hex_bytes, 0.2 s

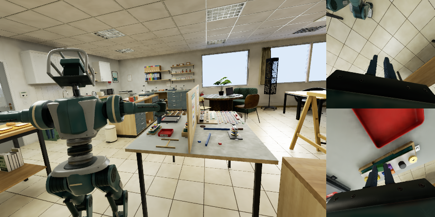R -68 402 1395, -16 98 10, -55 -1 -83, 18. L -926 380 1097, 0 100 0, -99 0 -13, 19. Base. Camera 492, -1 19 98, 100 7 0

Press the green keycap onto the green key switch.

6EB71486579E7FD638FFF800800800800800800D3D800800800
